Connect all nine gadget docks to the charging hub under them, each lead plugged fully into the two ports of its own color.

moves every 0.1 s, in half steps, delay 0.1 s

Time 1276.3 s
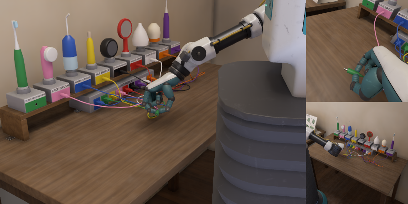C522 R503615516493590457401500517000t518534607i519553609m507545562r490543555l478542551e601535530

R501492510500544500500t502522486i506478482
R501492510499546501500
R501492513500550500500
R501490513500556500500
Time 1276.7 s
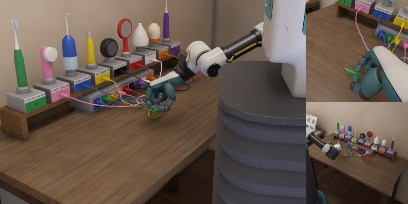C522 R503614519480589460411500546000t518534607i519553609m507545562r490543555l478542551e608538525

R500490514500560500500t502521486
R500490514501562501500t502519488i505480484
R498490516501562501500t501517490i504481486
R500490514500560500500
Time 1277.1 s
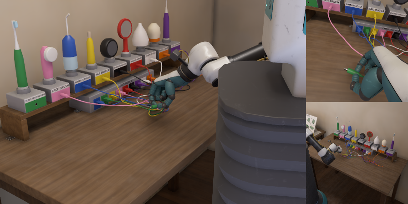C522 R503612523463589474442500581000t518534607i519553609m507545562r490543555l478542551e613551513

R497490514500560500500t501515491i504483488
R497490514500560500500t501517490i504481486
R498492516500560500500t502519488i505480484
R498492518500560500500t502521486i505478482
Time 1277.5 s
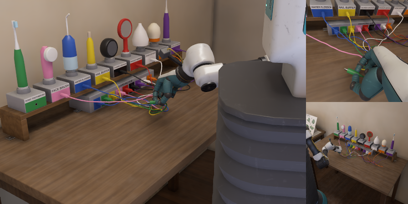C522 R503611527456589489475500597000t518534607i519553609m507545562r490543555l478542551e611562501

R498492521501562499500t502522485i506477481
R497490525501560499500
R497490528501558499500
R498492530500552500500
